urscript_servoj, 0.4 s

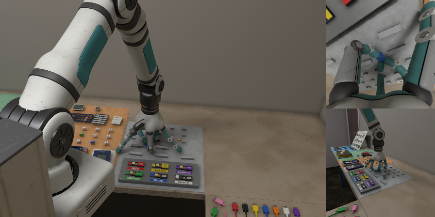R joints -3 51 101 0 29 -28, 585 24 5, 0 0 -100, 86 51 -1, 20, tips 0 -18 133, 107 -35 134, 11 14 133, -10 14 133, -106 -34 136. Torso joints 736. Base. Camera -356 -451 822, 77 35 -53, 44 -90 4
servoj([-0.0459, 0.8831, 1.7600, -0.0034, 0.5014, -0.4915])
rq_move(223)
set_thumb([0.000, -0.018, 0.133])
set_index([0.107, -0.035, 0.134])
set_middle([0.011, 0.014, 0.133])
set_ring([-0.010, 0.014, 0.133])
set_little([-0.106, -0.034, 0.136])
set_torso([0.736])
set_base([0.000, 0.000, 0.0000])

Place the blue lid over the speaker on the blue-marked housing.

servoj([-0.0157, 0.8015, 1.8394, 0.0059, 0.5011, -0.7014])
rq_move(228)
set_thumb([0.000, -0.017, 0.132])
set_index([0.106, -0.035, 0.135])
set_middle([0.010, 0.013, 0.132])
set_ring([-0.010, 0.013, 0.132])
set_little([-0.109, -0.035, 0.132])
